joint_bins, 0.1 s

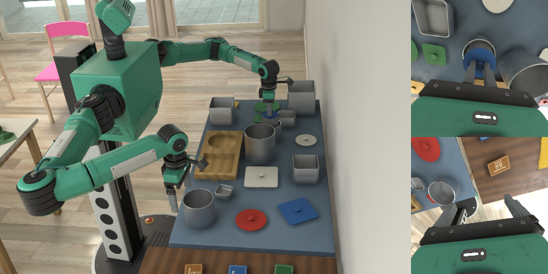R joints 98 84 -94 132 -87 92 -132, 399 -384 262, 0 0 -100, 0 -100 0, 110. L joints 56 62 -62 106 74 -91 45, 548 370 138, 1 -1 -100, 9 -100 1, 18. Torso joints 649. Base. Camera 840 -1334 1131, -28 79 -54, 96 28 -9

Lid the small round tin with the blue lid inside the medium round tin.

128 128 128 128 128 128 128 255 126 127 127 127 126 131 128 0 128 128 128 128
